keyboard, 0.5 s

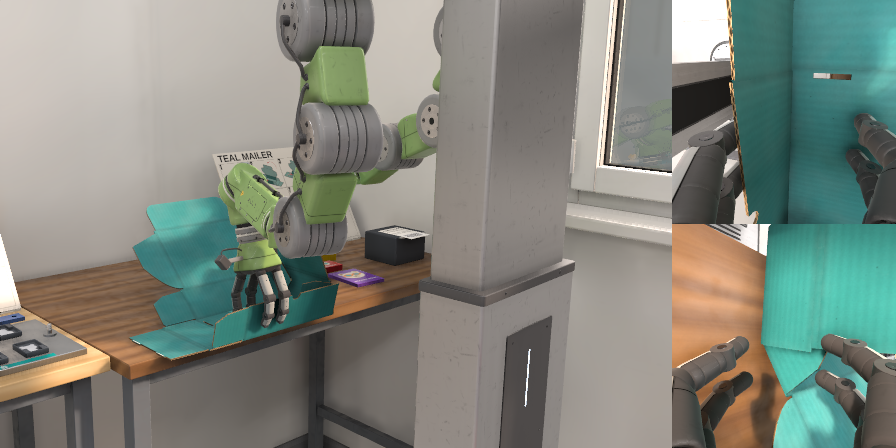R -98 454 1690, -22 71 -67, -45 -68 -57, 63, tips 18 -38 146, 18 41 147, -18 37 146, -18 -38 146. L -123 491 1435, 19 97 -16, -67 25 70, 68, tips 19 69 146, 18 -15 147, -18 -14 148, -18 68 146. Base. Camera 1324, 0 21 98, 100 -2 0

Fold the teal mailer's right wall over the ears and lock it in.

R> d5 f2 s12 i2 l1 x2 index 0 -3 0 L> x15
